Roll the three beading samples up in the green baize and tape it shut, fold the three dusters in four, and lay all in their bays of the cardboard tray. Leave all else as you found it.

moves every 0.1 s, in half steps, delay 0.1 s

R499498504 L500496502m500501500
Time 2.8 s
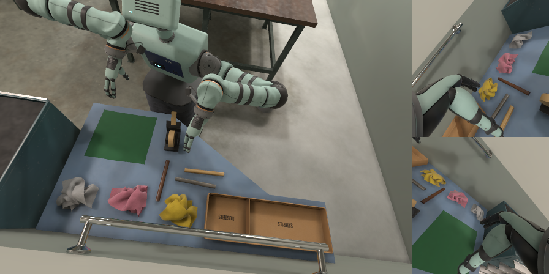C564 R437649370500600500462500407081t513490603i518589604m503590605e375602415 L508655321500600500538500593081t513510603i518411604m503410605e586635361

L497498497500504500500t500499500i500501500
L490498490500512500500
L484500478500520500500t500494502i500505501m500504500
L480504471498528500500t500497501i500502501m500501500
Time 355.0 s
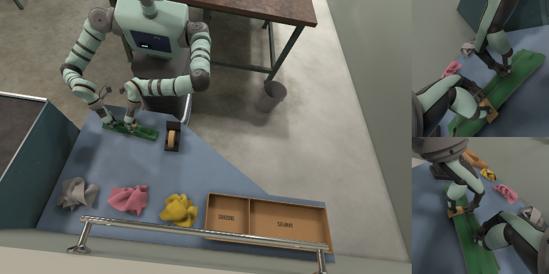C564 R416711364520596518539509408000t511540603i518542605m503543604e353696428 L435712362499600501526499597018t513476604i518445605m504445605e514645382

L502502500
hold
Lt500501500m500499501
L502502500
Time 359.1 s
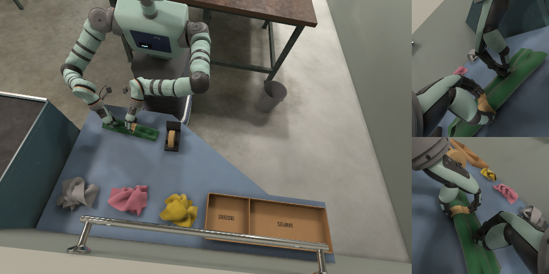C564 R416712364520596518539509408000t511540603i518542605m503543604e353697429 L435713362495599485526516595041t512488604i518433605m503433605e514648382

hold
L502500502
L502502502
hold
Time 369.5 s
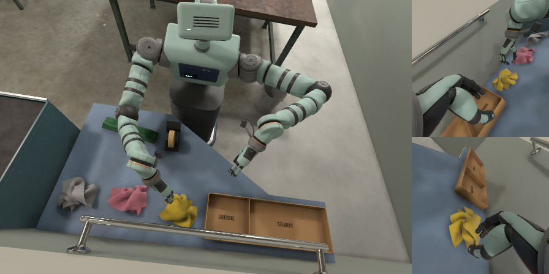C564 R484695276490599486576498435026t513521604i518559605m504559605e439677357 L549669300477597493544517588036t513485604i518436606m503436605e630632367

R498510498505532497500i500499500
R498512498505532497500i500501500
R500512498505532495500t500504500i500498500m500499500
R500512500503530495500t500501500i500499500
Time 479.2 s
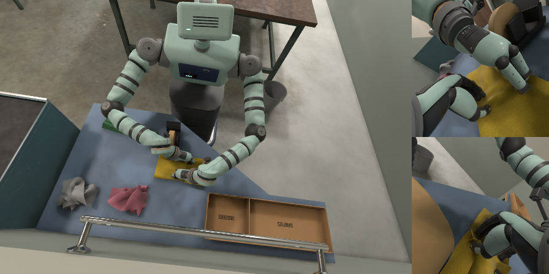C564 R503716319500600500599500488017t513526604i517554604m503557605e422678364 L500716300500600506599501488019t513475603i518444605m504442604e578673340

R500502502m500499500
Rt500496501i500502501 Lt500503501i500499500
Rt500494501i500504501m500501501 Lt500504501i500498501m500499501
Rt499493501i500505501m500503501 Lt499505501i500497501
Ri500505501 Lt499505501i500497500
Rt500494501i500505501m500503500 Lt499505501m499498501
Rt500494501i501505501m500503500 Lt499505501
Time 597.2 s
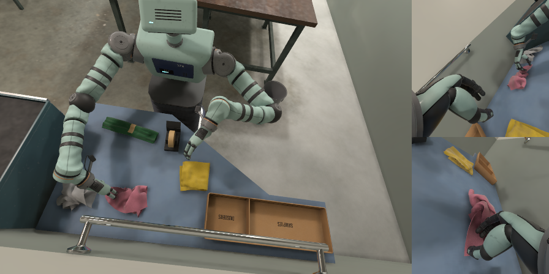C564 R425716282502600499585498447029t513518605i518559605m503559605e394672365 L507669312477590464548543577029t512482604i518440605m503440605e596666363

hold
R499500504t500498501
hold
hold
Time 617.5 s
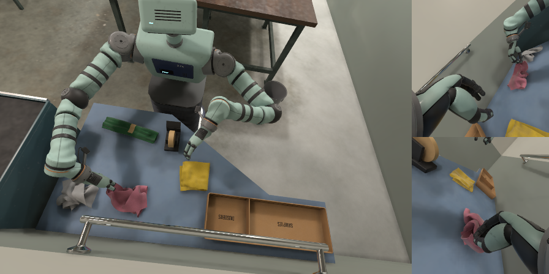C564 R429698286505600497590495457000t513539601i517546604m504547604e390665365 L507669312477590464548543577029t512482604i518440605m503440605e596666363

R517440508495524493500e479476510
R517438508495524493500
R517436508495524493500
R517432508493524492500
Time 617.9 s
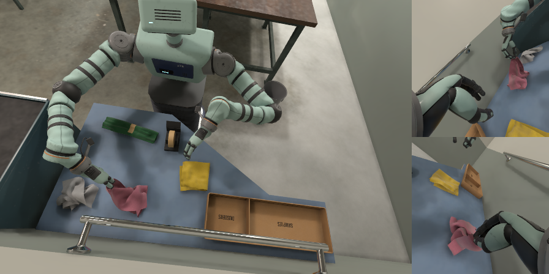C564 R433685287508599493580489441000t513539601i517546604m504547604e384659368 L507669312477590464548543577029t512482604i518440605m503440605e596666363

R517432508493524492500
R517432508495524493500m500498500
R516432510495524493500
R518432512492524492500
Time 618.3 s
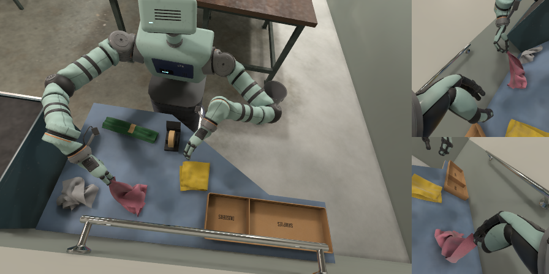C564 R437671288512598487567482428000t513539601i517546604m504547604e381653370 L507669312477590464548543577029t512482604i518440605m503440605e596666363

R517434514489524493500
R518434518489526493500i500495498
R518432520487526493500
R518432522487526493500
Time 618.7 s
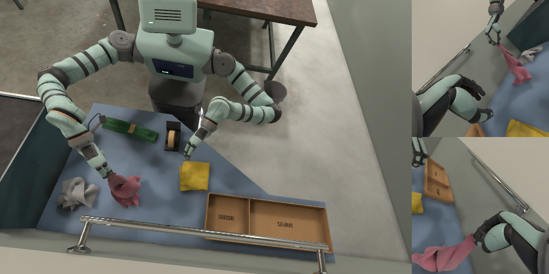C564 R441656290513596477550474418000t512539601i517546604m504546604e379645372 L507669312477590464548543577029t512482604i518440605m503440605e596666363

R517432524487526493500
R517434524487526493500
R517436526487526495500
R516438528487524495500
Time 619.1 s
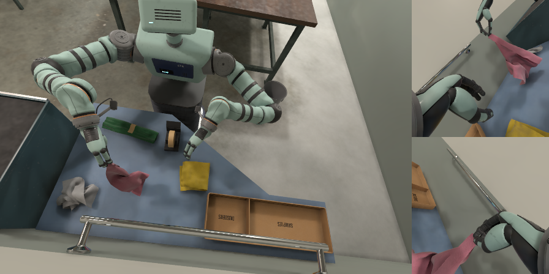C564 R445642294512593465531463413000t513539601i518545604m504546604e379637374 L507669312477590464548543577029t512482604i518440605m503440605e596666363

R514442528487522495500
R512444529486520497500
R511454525490514500500t500496503i500499501m500497501
R505476513496506501500
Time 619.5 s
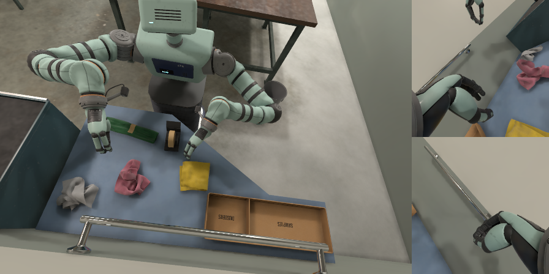C564 R448629300508588453514453413000t512539601i518545604m504546604e381630374 L507669312477590464548543577029t512482604i518440605m503440605e596666363

R501494504498502500500t501498502i500498501m500497501
Rt501501501i500496500m500498500
Rt501503499i500498499m500498499
Rt501506498i499496498m500497499
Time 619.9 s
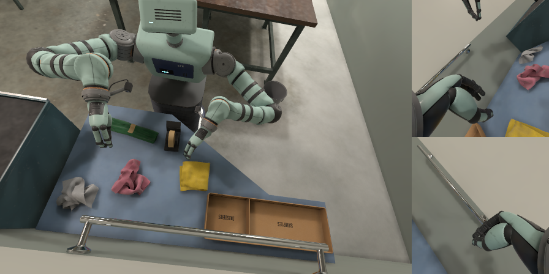C564 R449626301506587451512451414000t512536604i518545606m504543606e382628374 L507669312477590464548543577029t512482604i518440605m503440605e596666363

Rt501504499i499497499
R493498505498500500500 L493500503500504498500
R484498509496502499500i500497499 L482506500503512497500
R473498512494502499500t501502499i500498499m500500499 L469512499505520495500
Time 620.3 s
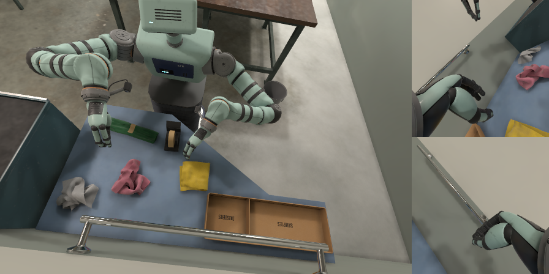C564 R448626301506586450511450414000t512536604i517544605m503542605e381628375 L506669312477591465550542576029t512482604i518440605m503440605e596666362

R464500513492502498500t500501499 L460516497506524493500
R462502514492502500500t500494500i500504500m500507500 L455518498508526492500
R462502514492502500500t500497500i500502500m500503500 L453520500508528492500i500501500
R464502515492502498500t500493500i500505500m500507500 L453520500508528493500
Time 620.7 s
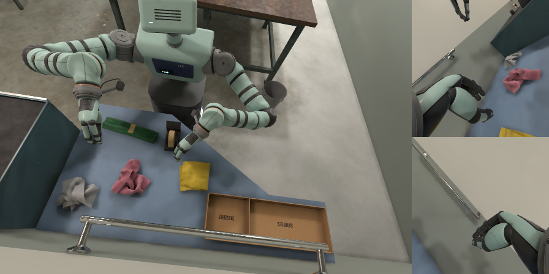C564 R440627304506583445510445417000t512534604i518546605m503545605e375630380 L497674312477594475566534567029t512482604i518440605m503440605e590668358

R465502517492502498500t500498500i500501500m500502500 L453522500508528493500
R465502517490502500500t500494500i500505500m500505500 L451522499506528491500
R466502515490502500500t500498500i500502500m500501500 L451524501506528491500t500499500m500501500
R468502513492502498500t500495500i500505500m500505500 L448526503508528492500
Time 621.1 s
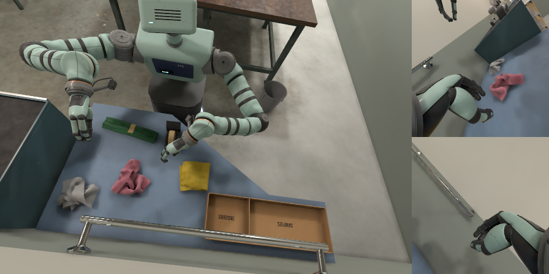C564 R432628307506579439508439422008t512529604i518550605m503550605e368633387 L486680311479597485581526552029t512482604i518440605m503440605e581669352

R470502514492502498500t501499500i500501500m500502500 L448526503506528493500
R470504516492502498500t501496500i500504500m500504500 L444526502504528493500
R472504516492500500500t500498500i500501500m500501500 L439528505502528490500
R472504516494500501500t500496500i500504500m500504500 L435528506500528490500
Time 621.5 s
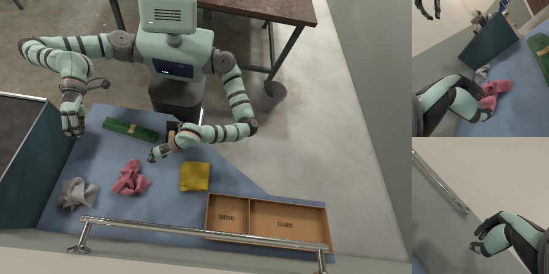C564 R425629309506575434506434425015t513526604i518553605m503553605e363635394 L474687312483598494592518533028t512481604i518440605m503440605e569671347

R474504517494500499500t500498500i500502500m500501500 L431530505500528492500i500501500
R474504515492500498500t500496500i500504500m500504500 L431532507502528492500
R476506515492500500500t500498500i500502500m500501500 L437532506502528492500t500499500m500501500
R476506515492500500500t500497500i500503500m500503500 L445532506500528492500
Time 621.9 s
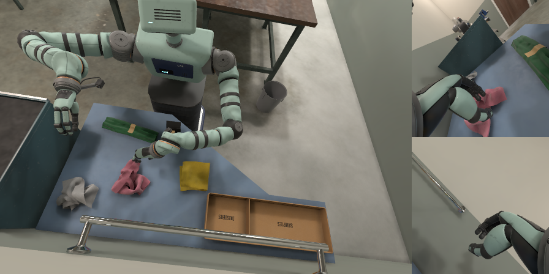C564 R419631312506571430506429429022t513522604i518557605m503557605e358635403 L458694313490599498599511512027t512481604i518441605m503441605e553672343

R476504515492500498500t500499500i500501500 L454534506500528492500
R476506517494500499500t500497500i500503500m500503500 L466536505499522494500
R476506517494500501500t500498500i500501500 L479536503499514496500
R481504512494500501500t500498500i500502500m500502500 L489530504500506498500
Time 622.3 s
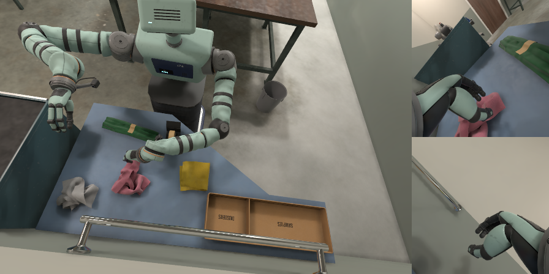C564 R413633315507567426506425434027t512520604i518559605m503559605e356635413 L449703314495600500600505493026t512480604i518441605m503441605e538674343

R488504510496500499500 L497522503
R494502507498500500500 L502512502
hold
hold
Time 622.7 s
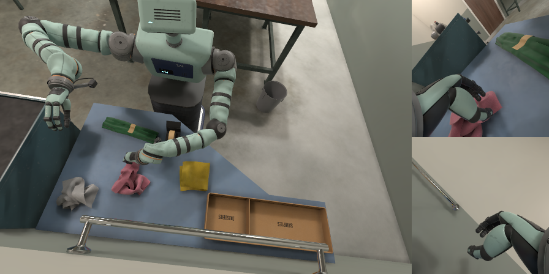C564 R410634317507564424506423436029t512519604i518561605m503561605e355633419 L448708314496600501600504491026t512480604i518441605m503441605e535676344

L502496500
R502496502
R502496500
hold
R502496500
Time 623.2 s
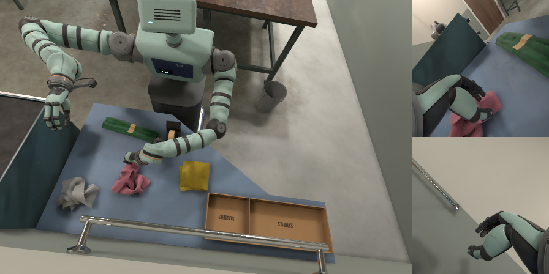C564 R410634317507564424505424436029t512519604i518561605m503561605e355633419 L448708314496600501600504491026t512480604i518441605m503441605e535676344

hold
hold
L502502502
L501508504
L501512504
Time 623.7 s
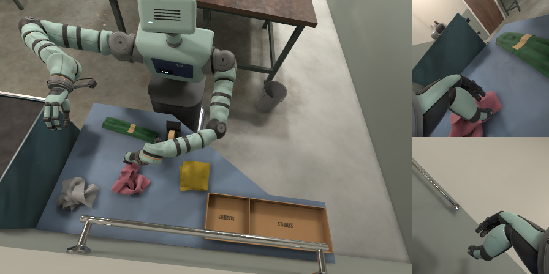C564 R410634316507564424505424436029t512519604i518561605m503561605e355633418 L448708314496600501600504491026t512480604i518441605m503441605e535676345

L502514502
L502514502
L502514502
L502512502
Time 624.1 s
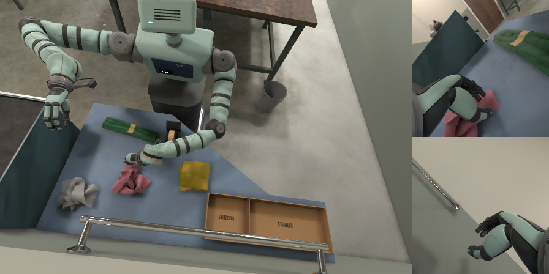C564 R410634316507565424505424436029t512519604i518561605m503561605e355633418 L447712314496600501600504491026t512480604i518441605m503441605e535678345

L502510502
L502508502
L502504502
hold
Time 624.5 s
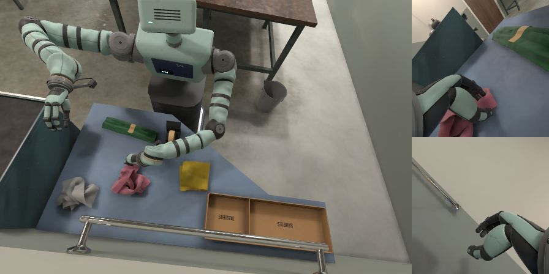C564 R410634316507565424505424436029t512519604i518561605m503561605e355633418 L447715314496600501600504491026t512480604i518441605m503441605e535680346

hold
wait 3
L506496501
hold
hold
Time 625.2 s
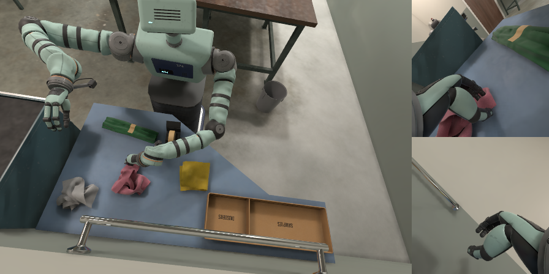C564 R410634316507564424505424436029t512519604i518561605m503561605e355633418 L448715314496600501600504491026t512480604i518441605m503441605e535680346

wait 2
L502498502
L502500502
hold
L503500503t500498500i500502500m500501500
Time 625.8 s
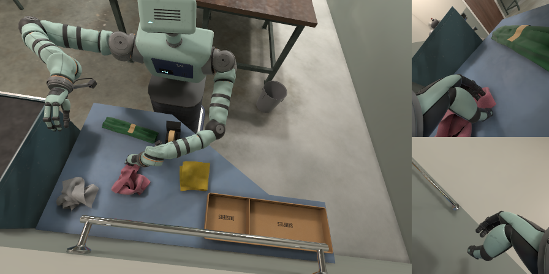C564 R410634316507564424505424436029t512519604i518561605m503561605e355633418 L448716314496600501600504491026t512480604i518441605m503441605e535680346

Lt501493499i499505499m500503499
Lt501488497i499508498m501504499
Lt502486497i500508498m501505499
Li500506498
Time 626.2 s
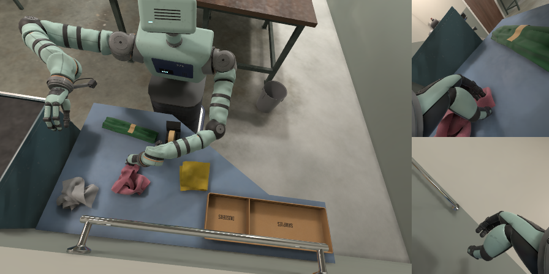C564 R410634316507564424505424436029t512519604i518561605m503561605e355633418 L448716314496600501600504491017t513475604i517446605m503444605e535681346

L502498502i500504499m500503499
Lt500496499i500504500m500503500
L502498500t500498500i500502500
L502500500t500501500i500501500
Lt500502501i500500501
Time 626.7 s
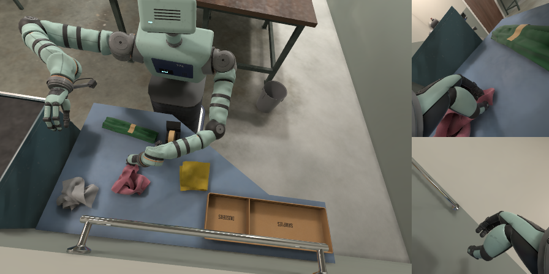C564 R410634316507564424505424436029t512519604i518561605m503561605e355633418 L448716314496600501600504492003t514466602i518452604m504449604e535681346

Lt499503501i500499501
Lt499503501i500498501m500500501
Lt500501501i500499501
Lt500502501i500498501
Lt500498500i500501500m500501500
Lt500493498i500504499m500503499
Lt501491497i500505498m500504499
L502500502i500505498
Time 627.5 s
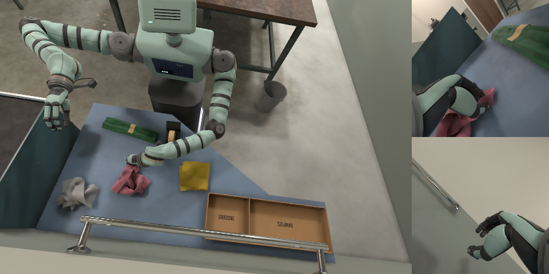C564 R410634316507564424505424436029t512519604i518561605m503561605e355634418 L448716314496600501600504492003t513467603i518453604m504450604e535681346

Lt501492497m500503499
hold
hold
Li499505498
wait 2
L504494501
L504490501
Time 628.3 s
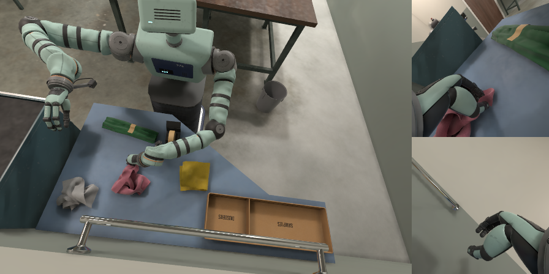C564 R410634316507564424505424436029t512519604i518561605m503561605e355634418 L448716314496600501600504491001t513466603i517454604m504452604e535681346

L502482500
L502476500
L502474500
L502472500
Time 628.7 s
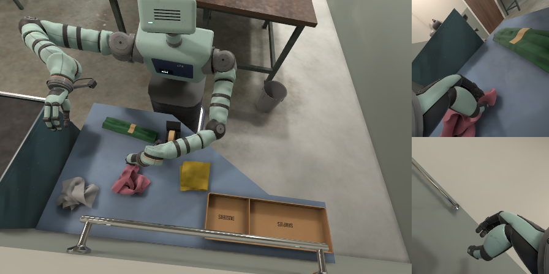C564 R410634316507564424505424436029t512519604i518561605m503561605e355633418 L448713314496600501600504492001t513466603i517453604m504452604e535679346

L502472500
L502474500
L502484500
hold
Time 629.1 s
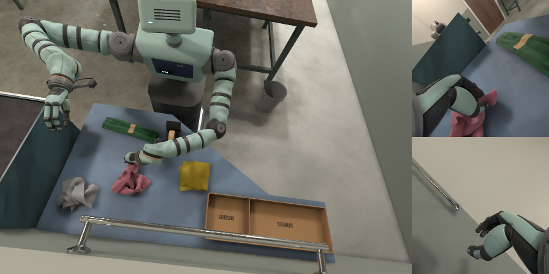C564 R410634316507564424505424436029t512519604i518561605m503561605e355633418 L448708313496600501600504492001t513466603i517453604m504452604e535676344

hold
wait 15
L502494502
L502484498500496502500
L503472495500490502500
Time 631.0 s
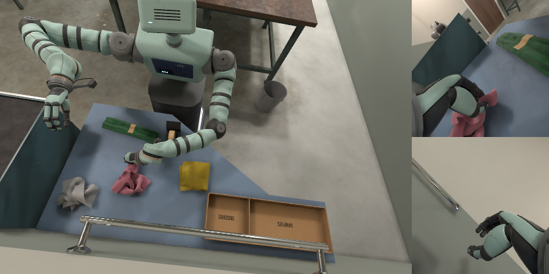C564 R410634316507565424505424436029t512519604i518561605m503561605e355633418 L448707313496600501600504492001t513466603i517453604m504452604e535676344

L504460493500486502500
L506448491499482504500
L507442489499482504500
L507440489499482504500
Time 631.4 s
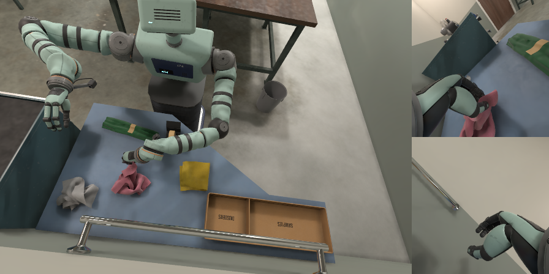C564 R410634316507564424505424436029t512519604i518561605m503561605e355633418 L448698311494600500600506504001t513466603i517453604m504452604e537672343

L507436489499478506500
L507434489498474508500
L509430488498472508500
L511426488496472509500
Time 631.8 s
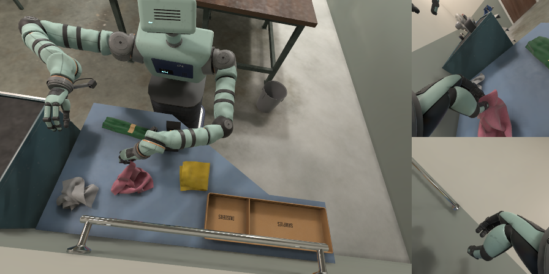C564 R410634316507564424505424436029t512519604i518561605m503561605e355633418 L449684308489599497597511521000t513466603i517453604m504452604e540665341

L513424489495472511500
L515422489496470509500
L514422491496470509500
L513422495496470509500
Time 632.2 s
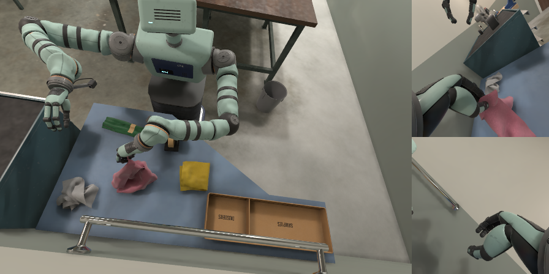C564 R410634316507564424505424436029t512519604i518561605m503561605e355633419 L451667305484598491589519542000t513466603i517453604m504452604e544656340

L515424497494470509500
L516428500492470510500
L518430502492472510500
L518430504489472512500
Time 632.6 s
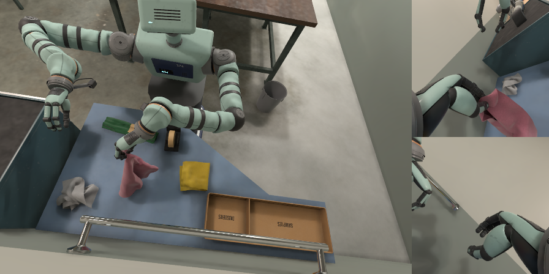C564 R410634316507564424505424436029t512519604i518561605m503561605e355633419 L454651303479596482575528560000t513466603i517453604m504452604e546647340

L520430502487470511500
L520430502488470510500
L518434502490472510500
L516436503490472510500
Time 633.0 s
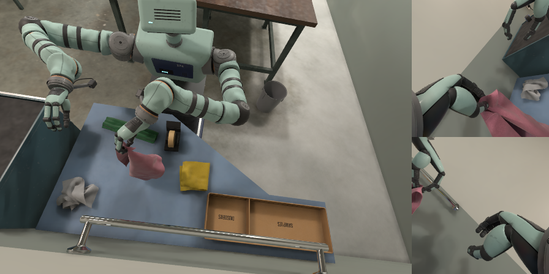C564 R410634316507564424505424436029t512519604i518561605m503561605e355633419 L458636303477592469557539573000t513466603i517453604m504452604e548638341

L517438506486476509500
L517440508484480507500
L518444510486482507500
L515448514486482507500
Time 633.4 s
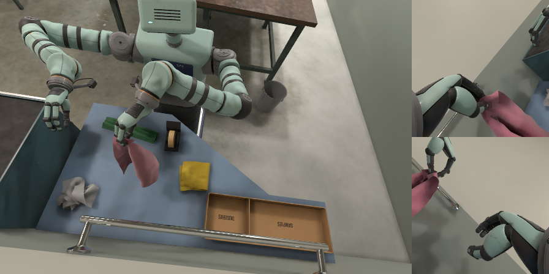C564 R410634316507564424505424436029t512519604i518561605m503561605e355633418 L461623303477587455540550577000t513466603i517453604m504452604e548630343

L511458513488486506500
L510472510491492504500
L507484506496496501500
hold
